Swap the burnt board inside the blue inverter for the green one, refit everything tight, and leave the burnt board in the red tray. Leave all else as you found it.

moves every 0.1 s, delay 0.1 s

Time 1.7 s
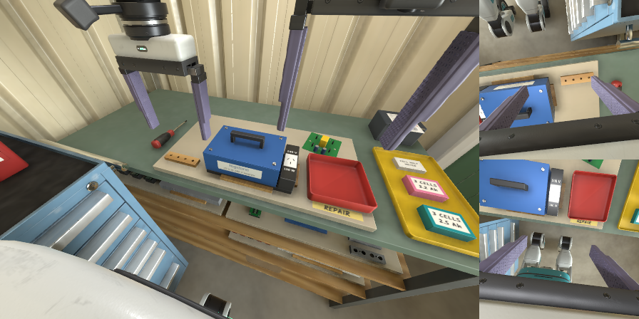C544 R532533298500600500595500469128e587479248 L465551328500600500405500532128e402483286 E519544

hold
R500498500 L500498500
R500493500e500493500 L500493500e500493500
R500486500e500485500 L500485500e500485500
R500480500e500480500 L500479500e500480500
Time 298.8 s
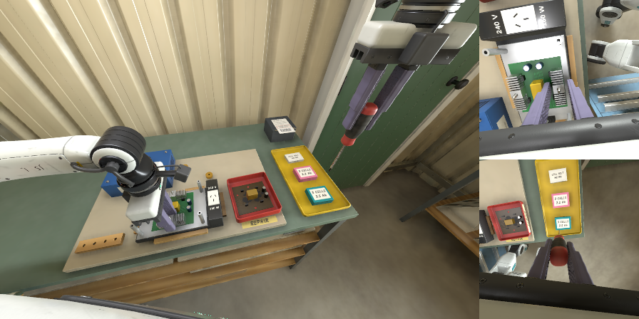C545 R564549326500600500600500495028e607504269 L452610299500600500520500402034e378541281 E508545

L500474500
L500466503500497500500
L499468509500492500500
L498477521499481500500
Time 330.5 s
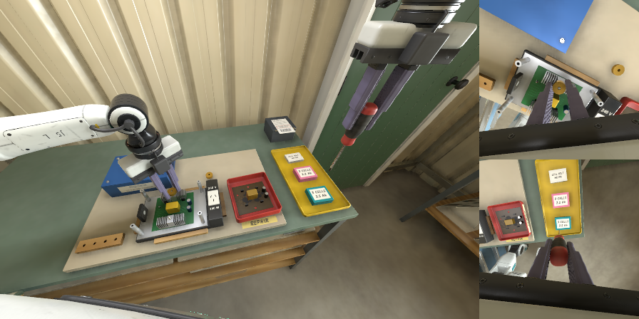C545 R564549326500600500600500495028e607504269 L447605319501600500574500567026e381538284 E508545

L500500500500554500500
L500500500501555500500
L500500500501555500500e500498500
L500500500500555500500
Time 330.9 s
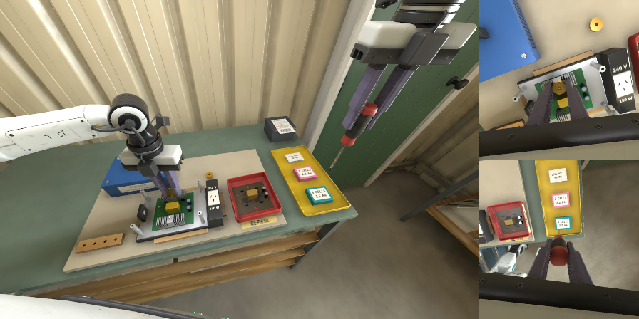C545 R564549326500600500600500495028e607504269 L447605319500600500599500490026e381538284 E508545

L500500500500555500500
L500500500500555500500
L500500500500555500500e499496500
L500500500500555500500
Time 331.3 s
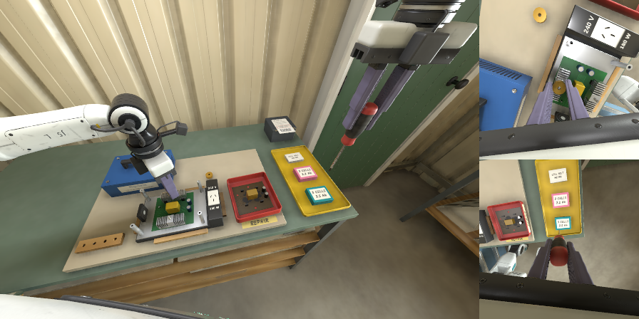C545 R564549326500600500600500495028e607504269 L447605319500600500558500419026e381538284 E508545

L500500500500555500500
L499500500500555500500
L499500500500555500500
L500500500500555500500
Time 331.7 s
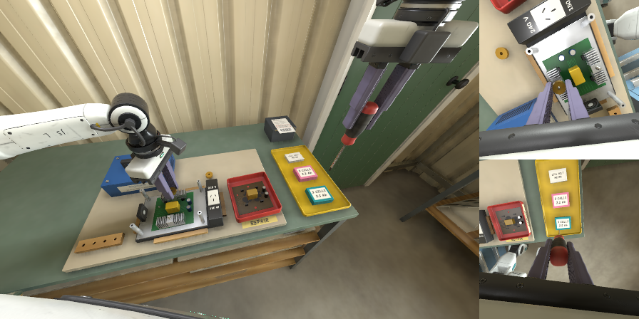C545 R564549326500600500600500495028e607504269 L447605319500600500478500402026e381537284 E508545

L500500500500554500500e501497501
L500500500500554500500
L500500500500555500500
L500500500500556500500
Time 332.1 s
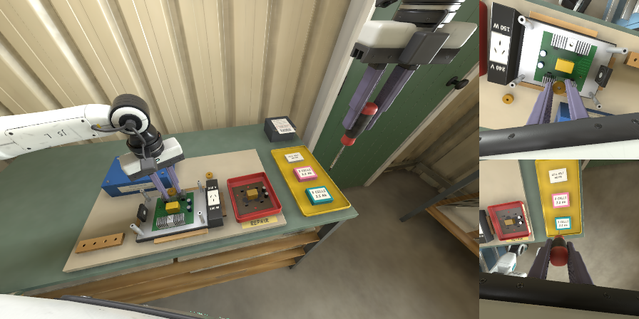C545 R564549326500600500600500495028e607504269 L447605319500600500413500450026e381537284 E508545

L500500500500556500500
L500500500500552500500
L500500500500532500500
L500500500500511500500
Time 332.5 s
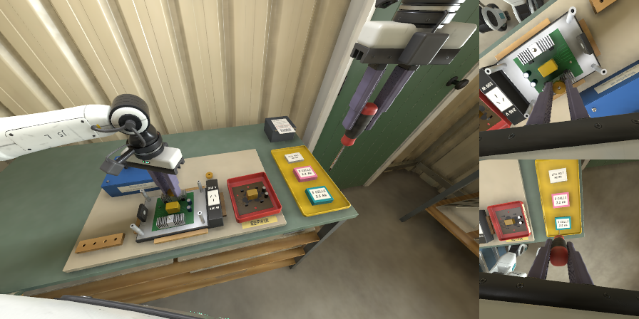C545 R564549326500600500600500495028e607504269 L447605319500600500405500530025e381538284 E508545

hold
hold
L500500500500501500518
hold
hold
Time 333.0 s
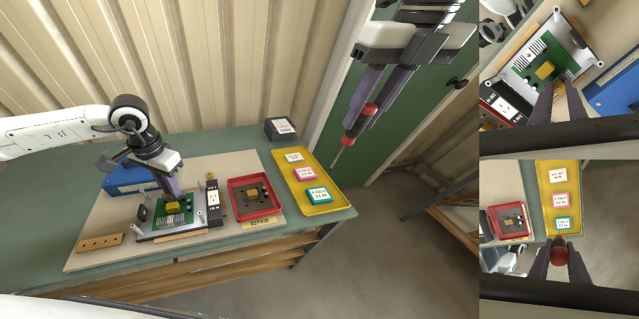C545 R564549326500600500600500495028e607504269 L447605319500600500408500538024e381538284 E508545

hold
L500497500
L500484500500498500500e499491501
L501471501500494500500e501486501
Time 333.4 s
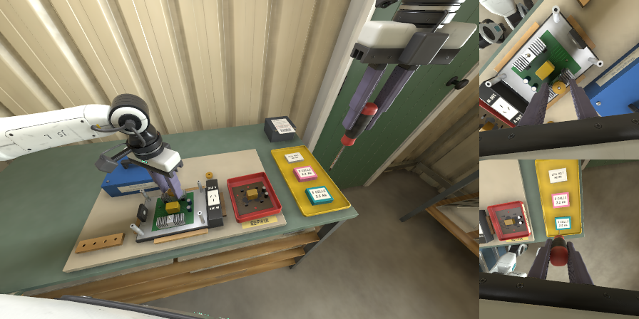C545 R564549326500600500600500495028e607504269 L447605319500600500408500539042e381538284 E508545

L505473506500483500500
L509483510500471500500
L511492513500462500500
L513497515500456500500
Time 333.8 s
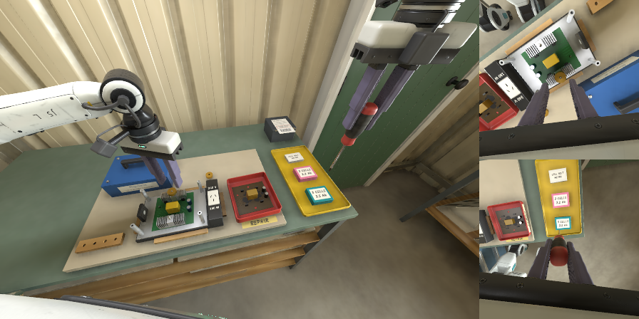C545 R564549326500600500600500495028e607504269 L449594322500600500401500514042e383533287 E508545

L514499516500452500500
L514499516500449500500e515497513
L514500517500448500500e515494512
L515500517500448500500
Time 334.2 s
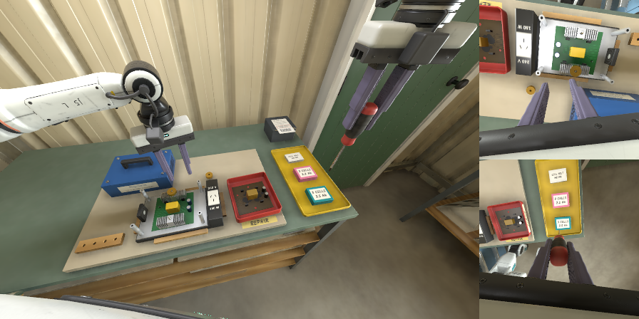C545 R564549326500600500600500495028e607504269 L455593329499600500417499445042e390532293 E508545

L515500517501448500500
L515500517501448500500
L515500517501448499500
L515500517501449499500
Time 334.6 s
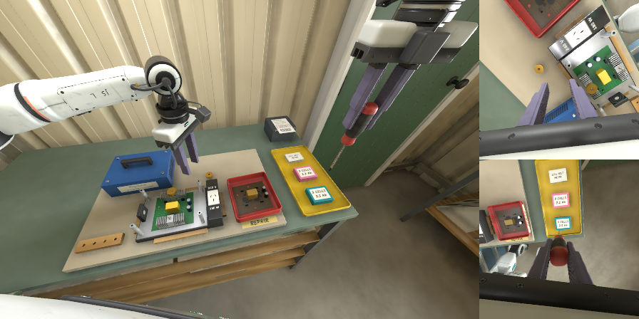C545 R564549326500600500600500495028e607504269 L462593336499600499481499402042e398531298 E508545

L514502516500452500500
L512504514500457500500
L510509511501463500500
L508513509501471500500e510502505
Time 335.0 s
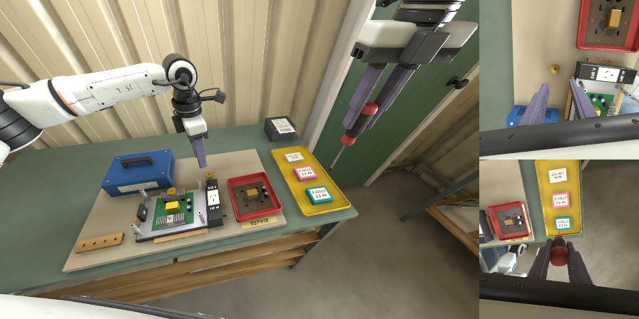C545 R564549326500600500600500495028e607504269 L468594343500600499552499415042e405531303 E508545

L505520506501482500500e506504503
L503525503501491500500
L501528501500496500500
L500527501
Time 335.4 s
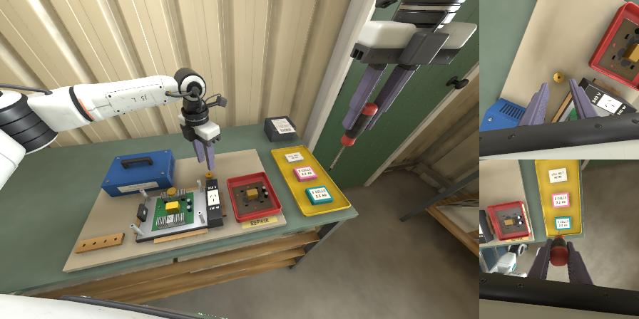C545 R564549326500600500600500495028e607504269 L470603346500600500576500435042e408534304 E508545

L500517500
L500505500
hold
hold
